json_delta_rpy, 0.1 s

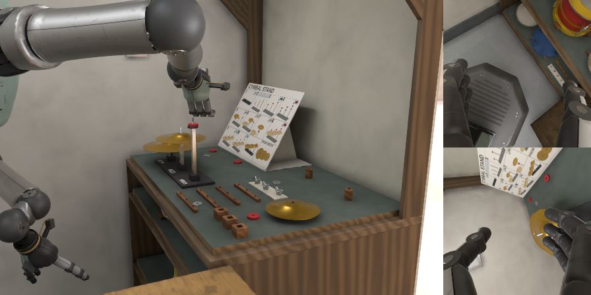R 628 -259 1097, 83 37 -41, -37 -18 -91, 74, tips 0 -47 145, 23 45 147, 0 45 146, -23 45 147. L 208 -81 650, 53 15 -83, 37 -93 6, 126, tips 0 76 145, 23 -74 147, 0 -74 147, -23 -74 147. Base. Camera -355 -1064 1254, 77 59 -24, 60 -80 -1

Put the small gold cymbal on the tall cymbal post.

{"right": {"position": {"x": 1.5, "y": -4.6, "z": -23.0}, "rotation": {"roll": -0.1, "pitch": 0.7, "yaw": 0.8}, "grip": 0.62, "thumb": {"thumb_x": 0.0, "thumb_y": -1.1, "thumb_z": 0.0}, "middle": {"middle_x": 0.0, "middle_y": 1.8, "middle_z": 0.0}, "ring": {"ring_x": 0.0, "ring_y": 1.3, "ring_z": 0.0}}}
